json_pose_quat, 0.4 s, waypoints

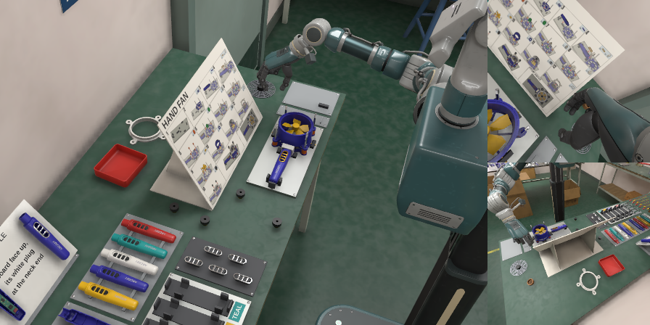R 529 -453 870, 0 2 -100, 95 31 1, 35, tips 15 22 124, 23 72 125, 7 72 125, -10 40 66, -22 39 59. Base. Camera 175 903 1963, 21 -66 -72, -93 -35 5
{"arm": {"position": [0.529, -0.453, 0.870], "rotation": [0.006, -0.588, -0.809, -0.011], "gripper": 0.035, "thumb": [0.015, 0.022, 0.124], "index": [0.023, 0.072, 0.125], "middle": [0.007, 0.072, 0.125], "ring": [-0.010, 0.040, 0.066], "little": [-0.022, 0.039, 0.059]}, "base": [0.000, 0.000, 0.000]}

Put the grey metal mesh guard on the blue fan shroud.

{"arm": {"position": [0.570, -0.515, 0.861], "rotation": [0.004, -0.753, -0.658, -0.004], "middle": [0.006, 0.072, 0.125], "ring": [-0.010, 0.040, 0.065], "little": [-0.021, 0.039, 0.059]}}
